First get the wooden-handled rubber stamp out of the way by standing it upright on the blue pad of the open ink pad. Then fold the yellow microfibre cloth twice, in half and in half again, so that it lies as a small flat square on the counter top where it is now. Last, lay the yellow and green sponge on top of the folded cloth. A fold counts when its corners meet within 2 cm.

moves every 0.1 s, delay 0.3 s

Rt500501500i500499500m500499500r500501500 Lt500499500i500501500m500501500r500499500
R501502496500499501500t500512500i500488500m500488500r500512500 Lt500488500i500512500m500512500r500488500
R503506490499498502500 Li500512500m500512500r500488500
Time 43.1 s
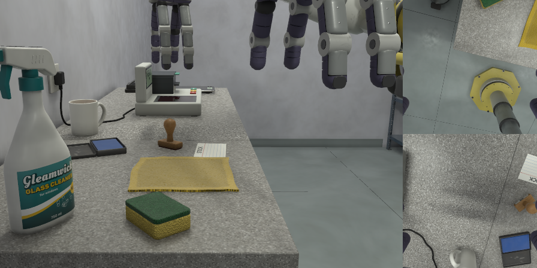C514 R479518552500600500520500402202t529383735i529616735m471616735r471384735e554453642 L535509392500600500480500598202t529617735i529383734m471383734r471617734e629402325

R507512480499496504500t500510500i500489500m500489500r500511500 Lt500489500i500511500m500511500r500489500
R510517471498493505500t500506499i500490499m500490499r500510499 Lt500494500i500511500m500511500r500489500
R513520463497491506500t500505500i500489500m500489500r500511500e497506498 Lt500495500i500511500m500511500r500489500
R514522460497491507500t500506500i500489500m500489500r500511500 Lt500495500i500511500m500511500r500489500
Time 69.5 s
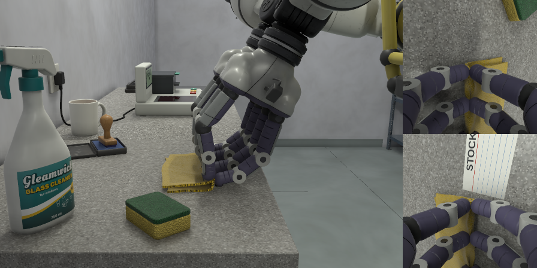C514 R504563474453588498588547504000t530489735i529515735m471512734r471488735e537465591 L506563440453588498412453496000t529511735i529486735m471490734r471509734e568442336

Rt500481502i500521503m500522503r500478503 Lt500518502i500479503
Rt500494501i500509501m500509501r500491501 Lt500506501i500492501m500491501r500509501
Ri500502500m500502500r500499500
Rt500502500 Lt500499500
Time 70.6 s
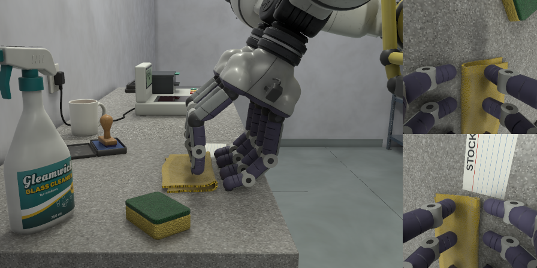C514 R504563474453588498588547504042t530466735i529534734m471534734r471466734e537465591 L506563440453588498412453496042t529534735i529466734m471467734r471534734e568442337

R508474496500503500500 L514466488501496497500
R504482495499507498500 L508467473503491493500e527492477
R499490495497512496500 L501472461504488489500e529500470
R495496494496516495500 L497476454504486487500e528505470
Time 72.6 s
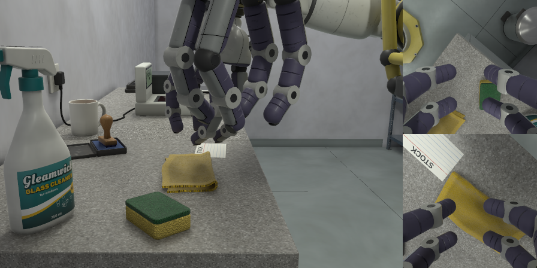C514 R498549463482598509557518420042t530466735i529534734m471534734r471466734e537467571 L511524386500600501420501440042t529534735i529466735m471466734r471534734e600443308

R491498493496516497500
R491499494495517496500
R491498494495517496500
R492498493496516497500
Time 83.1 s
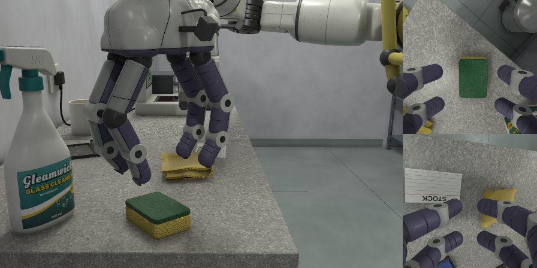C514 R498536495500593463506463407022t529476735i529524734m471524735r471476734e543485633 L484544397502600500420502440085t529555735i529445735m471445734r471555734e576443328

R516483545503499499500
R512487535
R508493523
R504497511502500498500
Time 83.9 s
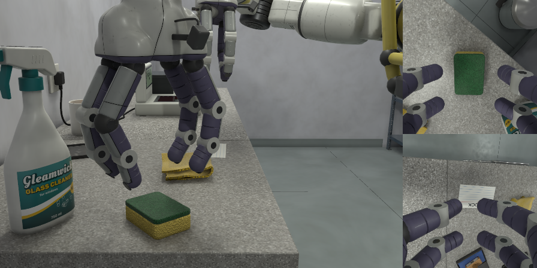C514 R510524526499594465506465406022t529476735i529524734m471524735r471476734e557480658 L481546398500600500420500440085t529555735i529445735m471445734r471555734e575443328

hold
L503502507500502500500t500488500i500512500m500512500r500488500
L507505516499506500500
L512508528499511500500t500488500i500512500m500512500r500488500
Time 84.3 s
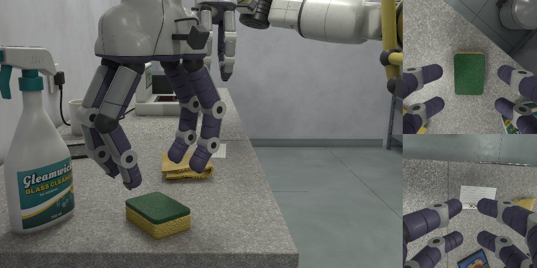C514 R510524526500594466506466406022t529476735i529524734m471524735r471476734e556480657 L481546398500600500420500440085t529555735i529445735m471445734r471555734e575443328

L516510537499514500500t500494500m500510500r500495500e489499512
L519512543499516499500t500494500i500505500m500505500r500495500e486501515
L520513543499517499500i500505500m500504500r500495500e485500518
L518513541499516499500t500499500i500502500m500501500r500499500e486500518
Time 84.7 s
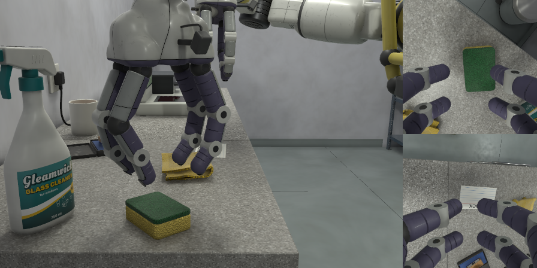C514 R510524526500594466506466406022t529476735i529524734m471524735r471476734e556480657 L485548406500600499414500449060t529543735i529457735m471456734r471544734e574442330

L516513536499514499500t500496499i500506499m500506499r500495499e486502517
L511517527500510499500t500499500i500501500m500501500r500498500
L506520518
L503523511
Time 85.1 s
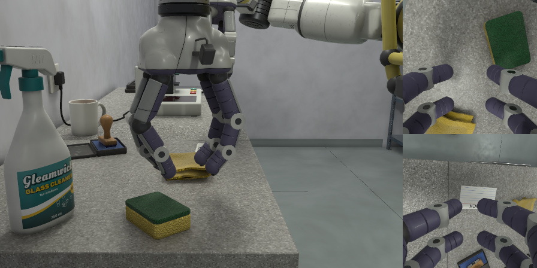C514 R510524526500594466506466406022t529476735i529524734m471524735r471476734e556480657 L493553423500600496404499471051t529538735i529461735m471461734r471540734e568441338

L501523507t500501500
L499517506
L499510506501500500500
L499503508e497505501
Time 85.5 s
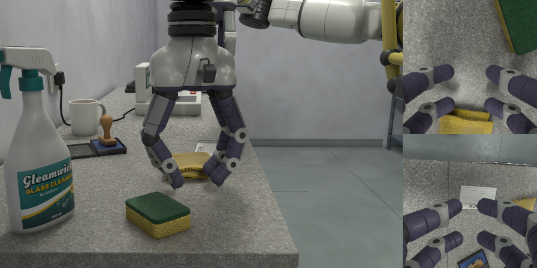C514 R510524526500594466506466406022t529476735i529524734m471524735r471476734e556480657 L495561430501600495403500477048t529537735i529463734m471463734r471537734e563443344

L500501508
L500501508
L500501508e496506501
L500501508r500501501e495511500
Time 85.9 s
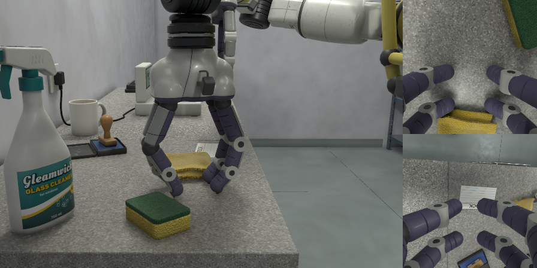C514 R510524526500594466506466406022t529476735i529524734m471524735r471476734e556480657 L495566433501600496403500477049t529538735i529463735m471463734r471537734e560445345

L499501506e495511500
L499501504e497507500
R500500500
Lr500501500
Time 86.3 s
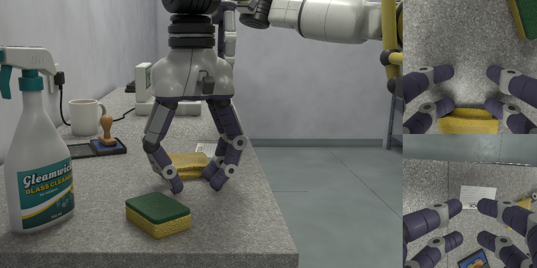C514 R510524526500594466506466406022t529476735i529524734m471524735r471476734e556480657 L495566437501600496403500477049t529538735i529463735m471463734r471537734e559448346

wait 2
L500501500500502500500
L500501501
L500501502500503499500
Lm500499501
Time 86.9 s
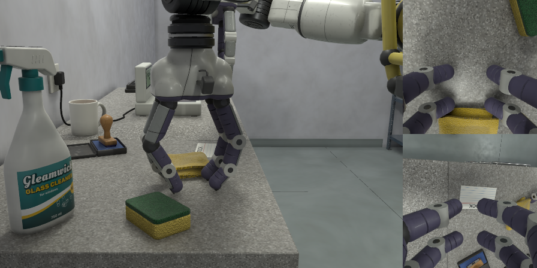C514 R510524526500594466506466406022t529476735i529524734m471524735r471476734e556480657 L495566437501600497403500477049t529538735i529463735m471463734r471538734e558449346

hold
hold
L501497493t500506500i500494500m500494500r500507500e503502493
L500491485t500518500i500482500m500479500r500521500e508500487
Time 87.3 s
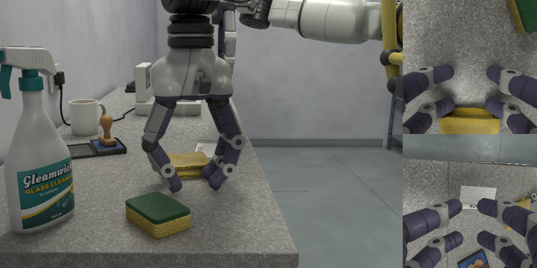C514 R510524526500594466506466406022t529476735i529524734m471524735r471476734e556480657 L495566438501600497402500480049t529538735i529463735m471462734r471538734e558450347

L498478480500496500500m500481500r500518500e513493485
L495467478501491500500t500511500m500488500r500511500e516488485
L490464472501486500500e517488484
L486470463501484500500e517492482
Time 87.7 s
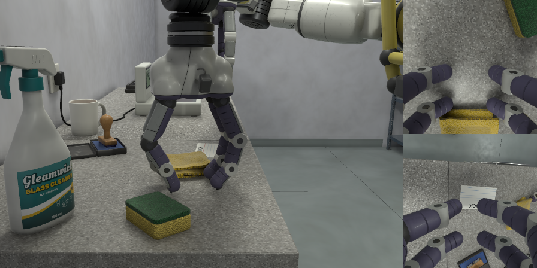C514 R510524526500594466506466406022t529476735i529524734m471524735r471476734e556480657 L495565436501600497402500480055t529541735i529460735m471460735r471541735e559450344

L483481456501485500500e516499480
L481488451500485500500e516501480
L482492451500486500500
L483493457500487501500e514489491
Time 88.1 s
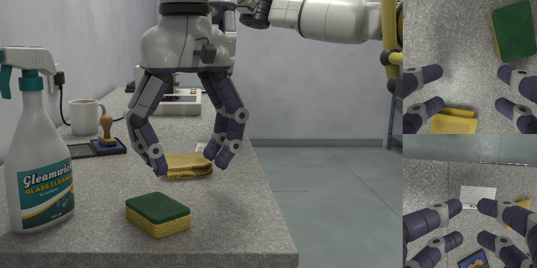C514 R510524526500594466506466406022t529476735i529524734m471524735r471476734e556480657 L491551424501600499407500464084t529555735i529445735m471444735r471556735e566446337

L487494467499490501500e511487496
L491495477499493501500
L496499489
hold
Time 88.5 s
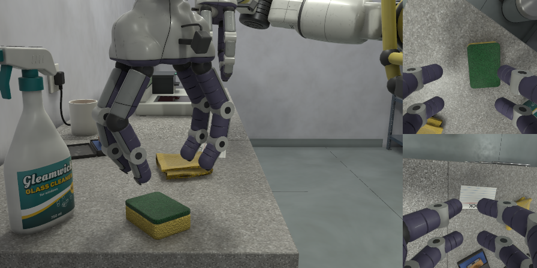C514 R510524526500594466506466406022t529476735i529524734m471524735r471476734e556480657 L484547404501600501416501446085t529555735i529445735m471444735r471556735e573445329

hold
hold
L500506500t500496500i500504500m500505500r500496500
L500513500499499500500t500495499i500508499m500508499r500492499
